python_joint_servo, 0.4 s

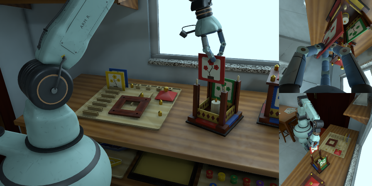R joints 33 34 75 -20 67 -4, 455 -391 310, -16 -31 -94, 93 -36 -4, 1, tips 0 -11 146, 6 3 146, -6 3 146. Torso joints 322. Base. Camera -532 -498 660, 82 35 -45, 36 -93 -6
arm.servo_j([0.571, 0.598, 1.310, -0.346, 1.170, -0.075])
arm.gripper.move(0.001)
arm.move_thumb(0.000, -0.011, 0.146)
arm.move_index(0.006, 0.003, 0.146)
arm.move_middle(-0.006, 0.003, 0.146)
torso.move(0.322)
base.move(0.000, 0.000, 0.000)

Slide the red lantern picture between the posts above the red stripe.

arm.servo_j([0.585, 0.610, 1.314, -0.306, 1.137, -0.104])
arm.gripper.move(0.000)
arm.move_thumb(-0.001, 0.004, 0.138)
arm.move_index(-0.003, -0.009, 0.138)
arm.move_middle(0.003, -0.008, 0.139)
